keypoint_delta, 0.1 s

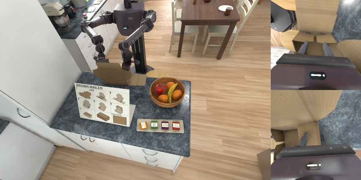R -402 880 920, -2 86 -51, -97 10 22, 54. L -188 902 897, -17 98 3, -20 -1 -98, 52. Base. Camera 1885, -10 79 61, 99 13 0

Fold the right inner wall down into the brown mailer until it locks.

R500501499495501502504500500 L499507499501502499503500507 B500500500
